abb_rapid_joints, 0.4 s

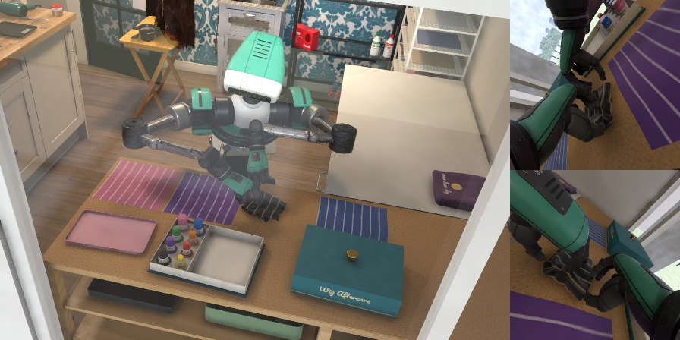R joints 115 59 -89 115 103 -45 -6, 537 -65 849, 4 22 -98, 49 85 21, 35, tips 15 22 124, 23 72 125, 6 71 126, -10 40 66, -21 39 60. L joints 117 23 -85 129 54 -103 78, 456 -15 851, 18 22 -96, -95 29 -11, 34, tips 15 -22 124, 24 -71 125, 6 -72 125, -10 -40 66, -21 -39 59. Torso joints 88. Base. Camera 1880 -330 1993, -79 17 -59, 16 99 7
T_ROB_R: MoveAbsJ [115.2,59.5,-88.6,115.2,103.3,-45.4,-6.4], vmax, fine, tool0;
T_ROB_R: g_MoveTo 34.5;
T_ROB_R: Set_thumb [15.3,21.9,124.2];
T_ROB_R: Set_index [23.4,71.6,125.3];
T_ROB_R: Set_middle [6.2,71.3,125.5];
T_ROB_R: Set_ring [-10.3,39.9,66.2];
T_ROB_R: Set_little [-21.2,38.9,59.6];
T_ROB_L: MoveAbsJ [117.1,23.1,-84.9,128.8,54.4,-103.2,78.2], vmax, fine, tool0;
T_ROB_L: g_MoveTo 34.0;
T_ROB_L: Set_thumb [15.1,-22.3,124.2];
T_ROB_L: Set_index [24.1,-71.1,125.1];
T_ROB_L: Set_middle [6.3,-71.6,125.5];
T_ROB_L: Set_ring [-9.8,-40.4,66.0];
T_ROB_L: Set_little [-21.1,-39.1,59.4];
Set_torso [87.6];
Set_base [0.0,0.0,0.0];

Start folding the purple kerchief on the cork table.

T_ROB_R: MoveAbsJ [119.5,55.0,-86.7,109.8,106.1,-55.6,-5.0], vmax, fine, tool0;
T_ROB_R: g_MoveTo 34.7;
T_ROB_R: Set_thumb [15.3,22.0,124.5];
T_ROB_R: Set_index [23.6,71.6,125.0];
T_ROB_R: Set_middle [6.1,71.2,125.6];
T_ROB_R: Set_ring [-10.3,40.3,65.8];
T_ROB_R: Set_little [-20.9,38.9,59.6];
T_ROB_L: MoveAbsJ [115.3,28.4,-76.8,130.4,60.6,-99.8,77.9], vmax, fine, tool0;
T_ROB_L: g_MoveTo 34.5;
T_ROB_L: Set_thumb [15.0,-22.0,124.1];
T_ROB_L: Set_index [23.6,-71.4,125.0];
T_ROB_L: Set_middle [6.3,-71.7,125.0];
T_ROB_L: Set_ring [-9.8,-40.5,65.6];
T_ROB_L: Set_little [-21.7,-38.8,59.5];
